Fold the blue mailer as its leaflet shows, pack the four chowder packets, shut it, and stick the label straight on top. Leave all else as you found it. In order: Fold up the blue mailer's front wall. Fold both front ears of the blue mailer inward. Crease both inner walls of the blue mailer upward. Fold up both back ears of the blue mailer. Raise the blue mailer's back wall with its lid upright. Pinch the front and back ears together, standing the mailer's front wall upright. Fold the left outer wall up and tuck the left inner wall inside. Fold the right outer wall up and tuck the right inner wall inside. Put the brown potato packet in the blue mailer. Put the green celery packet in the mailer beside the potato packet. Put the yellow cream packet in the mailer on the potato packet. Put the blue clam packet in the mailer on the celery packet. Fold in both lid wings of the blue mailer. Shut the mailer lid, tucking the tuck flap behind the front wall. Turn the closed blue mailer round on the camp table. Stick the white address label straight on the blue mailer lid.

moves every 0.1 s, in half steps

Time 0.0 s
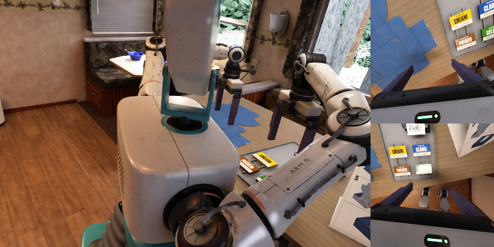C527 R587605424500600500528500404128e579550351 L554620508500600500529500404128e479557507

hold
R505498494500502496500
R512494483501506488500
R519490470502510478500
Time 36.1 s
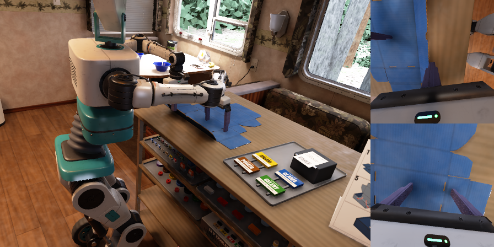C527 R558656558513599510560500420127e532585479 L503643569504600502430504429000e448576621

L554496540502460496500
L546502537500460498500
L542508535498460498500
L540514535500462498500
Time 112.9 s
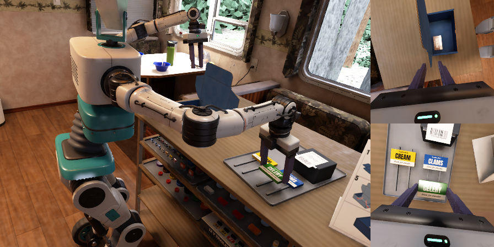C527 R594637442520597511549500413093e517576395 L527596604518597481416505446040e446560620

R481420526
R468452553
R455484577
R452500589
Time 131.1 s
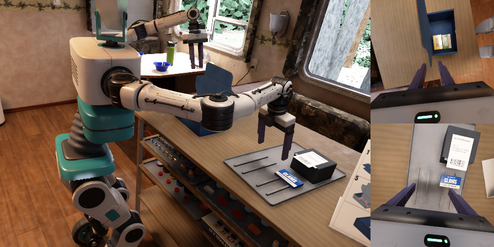C527 R600632466519597511550500413111e529573411 L527596604518597481416505446040e446561620

R563504427500502500500
R549506441
R533504461
R516500482
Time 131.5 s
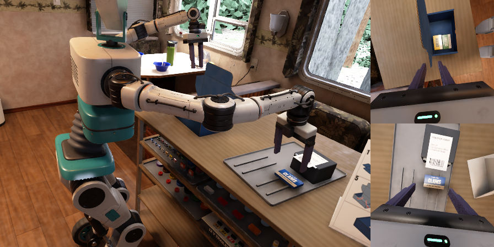C527 R611633452519598512549501413111e530574414 L527596604518597481416505446040e446561620

hold
hold
hold
R506518503
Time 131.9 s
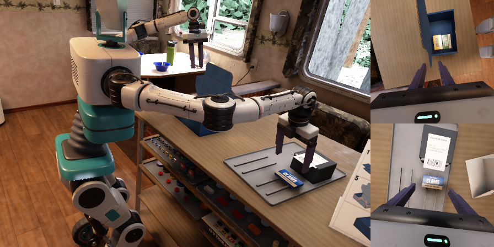C527 R611633452519597511549500413111e530574414 L527596604518597481416505446040e446561620

R511538505
R515554506
R517558506
R515554508e508514517
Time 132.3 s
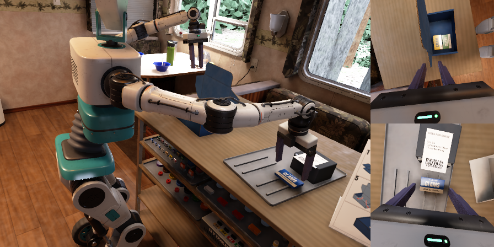C527 R614643453519598511549501413111e532578417 L527596604518597481416505446040e446561620

R511548505
R508540505
R506532503
R504518502
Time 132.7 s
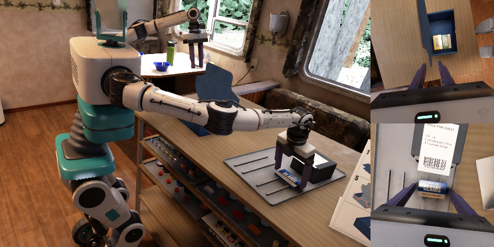C527 R616652454519598511549500413111e533581420 L527596604518597481416505446040e446560620

hold
hold
R500498500500500498497
hold
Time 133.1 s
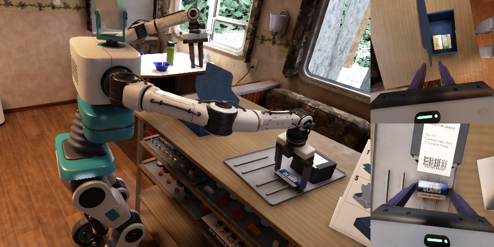C527 R616653454520597511549500413111e533581420 L527596604518597481416505446040e446560620

hold
R500500498500500500497
hold
R500500500500500500497
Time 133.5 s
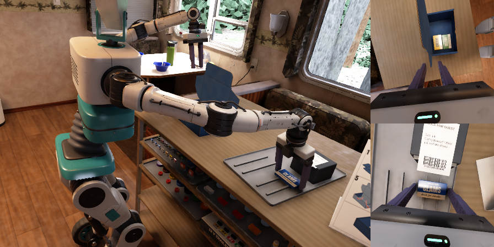C527 R616653454520597511549500413105e533581420 L527596604518597481416505446040e446560620

hold
R500500500500500500497
hold
R500500500500500500497
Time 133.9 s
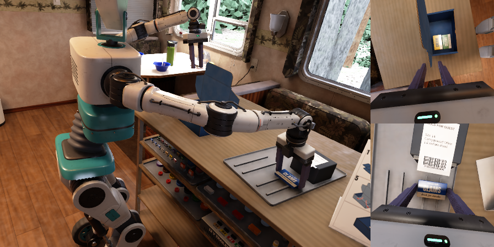C527 R616653454520597511549500413099e533581420 L527596604518597481416505446040e446560620

hold
R500500500500500500497
hold
R500500500500500500497
hold
R500500500500500500497
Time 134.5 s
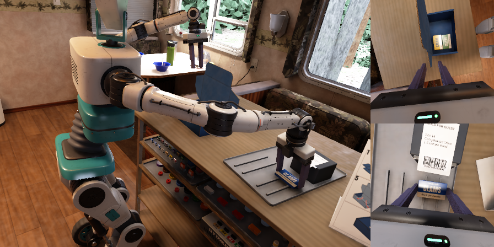C527 R616653454520597512549500413093e533581420 L527596604518597481416505446040e446560620

hold
R500500500500500500497
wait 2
R500478500
R500454500
R498432500
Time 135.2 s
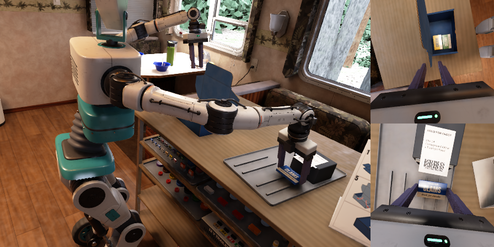C527 R616646454520597511549500413093e533579419 L527596604518597481416505446040e446560620

R494420501
R485414508
R473420521e497464492
R454450547e490474483
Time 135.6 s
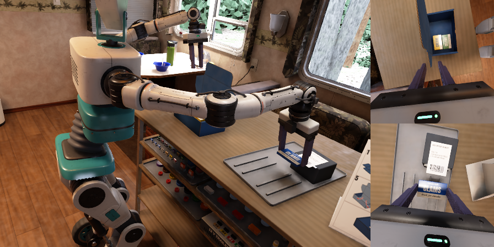C527 R612628458521597512549500413093e532572417 L527596604518597481416505446040e446560620

R436484567e492490481
R429500575e495498487
R429502577500500502500e496496496
R429502577
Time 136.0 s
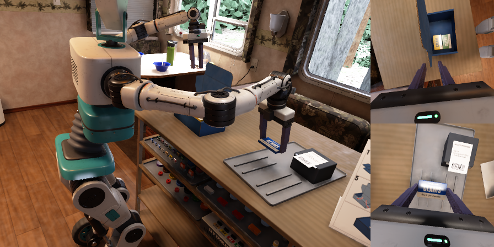C527 R597628474520597511549499413093e530571414 L527596604518597481416505446040e446561620

R429500577
R429500577502498502500
R429500577
R429500577
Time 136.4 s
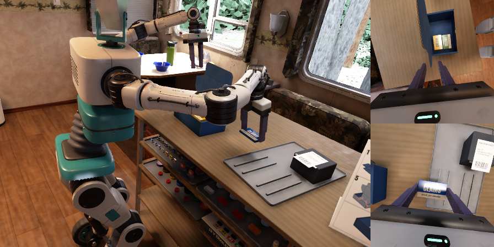C527 R581628491520597511549500413093e531570417 L527596604518597481416505446040e446561620

R431500577500498500500e512486534
R431502577
R429500577
R429502577
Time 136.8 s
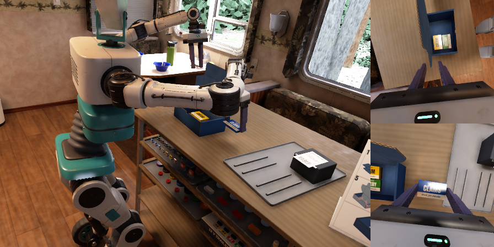C527 R566628508520597511550499413093e534568426 L527596604518597481416505446040e446560620

R431502577
R431502577e511488564
R431502577e508486569
R435502577500498502500e506492575
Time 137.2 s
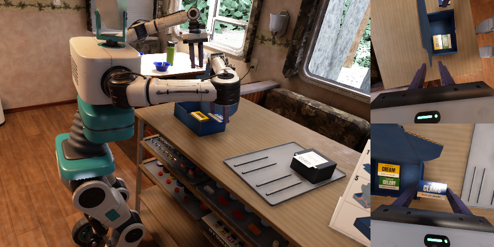C527 R550629525520597511550499414093e537566441 L527596604518597481416505446040e446560620

R437504579e501494577
R438506584
R440506586
R442508586
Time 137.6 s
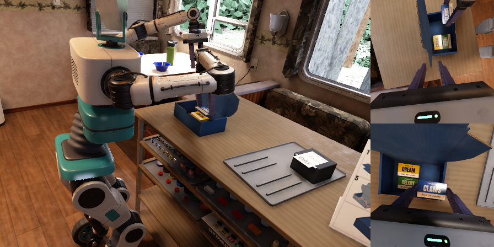C527 R537630544519598511551499414093e536565460 L527596604518597481416505446040e446561620

R444508586502498500500
R448508585e474496586
R453508577
R465504560
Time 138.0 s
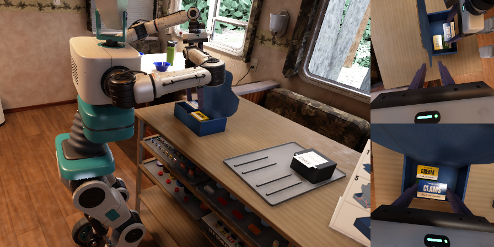C527 R526632561519598511551499414093e531565479 L527596604518597481416505446040e446560620

R475504541
R488502521
hold
hold
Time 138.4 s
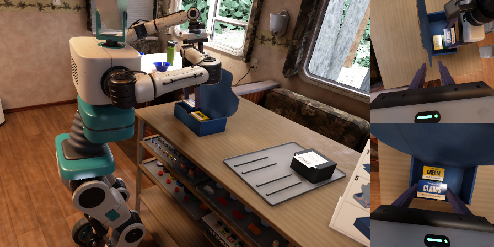C527 R524632565519597511551500414093e528566485 L527596604518597481416505446040e446560620

hold
R500518500
R500538502
R498554502500498500500
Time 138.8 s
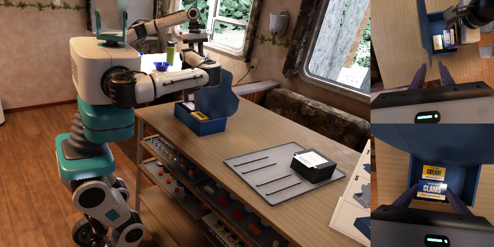C527 R524638566519597512551500414093e529568485 L527596604518597481416505446040e446560620

R500560502
R500556500
R500546500
R500536500e500514502
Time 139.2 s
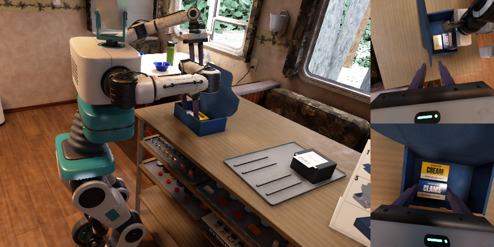C527 R524649566519597512552500415093e529575485 L527596604518597481416505446040e446560620

R500528500500500500512e500508500
R500516500
hold
hold
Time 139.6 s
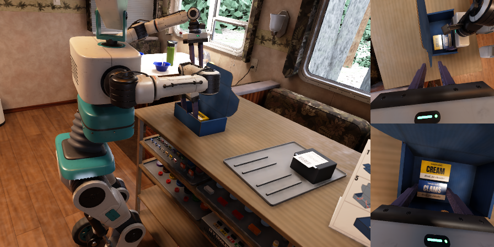C527 R524652566519597512552500415104e529576486 L527596604518597481416505446040e446560620

hold
hold
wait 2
R498476498
R496450498
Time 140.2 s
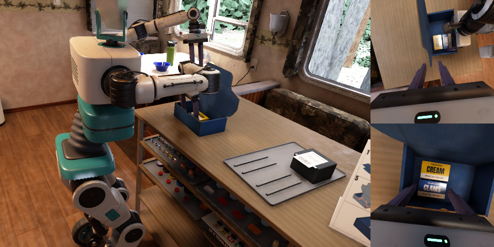C527 R523648566519597512552500415105e529575486 L527596604518597481416505446040e446560620

R494424495
R493410491500500500497
R506416481498492500500e504454478
R522432468496484502500e510462465
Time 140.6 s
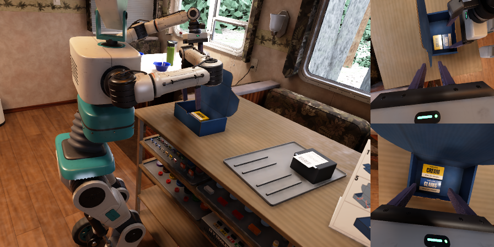C527 R524631562519597512556499417105e530566483 L527596604518597481416505446040e446560620

R539452456494474503500e515474455
R552468448492468503497e520492446
R559474442490464503500e518494446
R559478440490464503497
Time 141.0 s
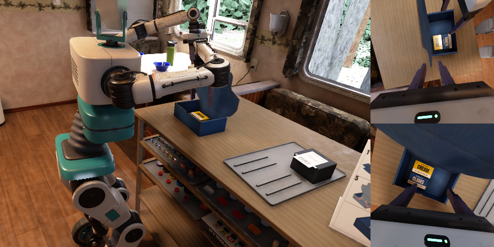C527 R535623551514599510575496433097e534563471 L527596604518597481416505446040e446561620

R559476442490466503500
R557476442492466503497
R555476444492464503500
R554476448496464502497
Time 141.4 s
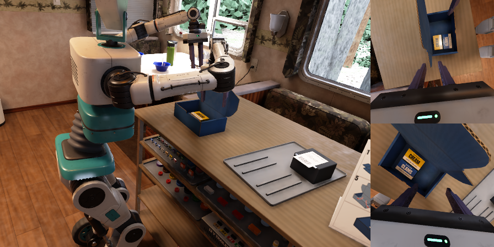C527 R547618538509599507590495456091e536563460 L527596604518597481416505446040e446561620

R543480459506466503500
R534484470513470506497
R529486475517470506500
R527484477519470506497
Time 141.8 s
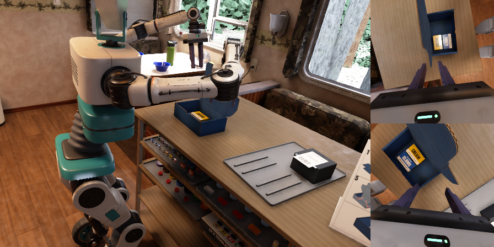C527 R555614531502598519598503479085e537565448 L527596604518597481416505446040e446561620

R527484477519470508500
R527484475517470508497e499512460
R525484475517470506500e498508466
R527482475519470506497
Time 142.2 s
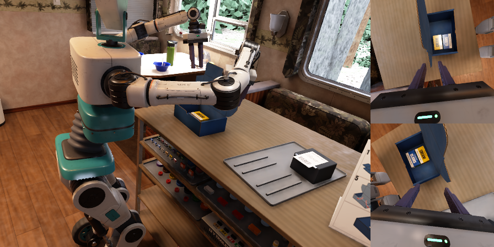C527 R561610526490594532600509502079e537568439 L527596604518597481416505446040e446561620

R527484475519470508500
R525484477519468506497
R524488485520470504500
R525492493520470504497
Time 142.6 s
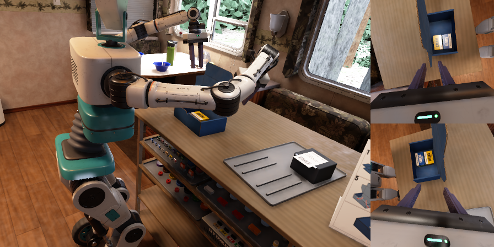C527 R566607521477587543596512527073e537572436 L527596604518597481416505446040e446561620

R527498507522472498500
R526504519525476493497
R525508529523478491500
R522508533523480491497
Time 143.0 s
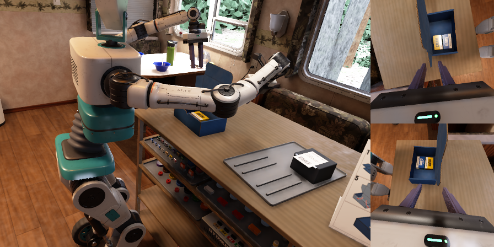C527 R572608526471580553589501546067e538575441 L527596604518597481416505446040e446561620

R517508528519484492500
R512506517513490495497
R507502509
R502500502502498498497
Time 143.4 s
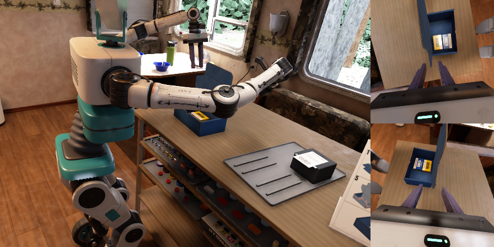C527 R574609529470576557585495552061e538577445 L527596604518597481416505446040e446561620

hold
R500500498500502500497
hold
R500500500500500500497
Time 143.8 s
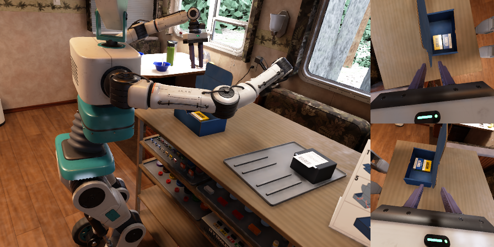C527 R574609529470576557586495551055e538577444 L527596604518597481416505446040e446561620

hold
R500500502500500500497
hold
R500500500500500500497
